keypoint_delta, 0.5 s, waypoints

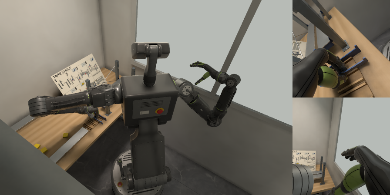R 350 617 880, -72 64 25, -25 -58 78, 96, tips 15 -12 123, 21 106 124, 4 106 125, -13 107 122, -28 104 102. L -304 1050 844, 0 100 1, -53 1 -85, 3, tips 15 -37 124, 24 -55 126, 6 -55 125, -10 -40 66, -21 -39 60. Base. Camera 1863, 6 69 72, 100 -8 0

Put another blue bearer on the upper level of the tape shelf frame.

R500500500500500500500500500t500500500i500500500 L500487500502500504497500496t501486495i498507497m499508497r500500497l501500497 B500500500
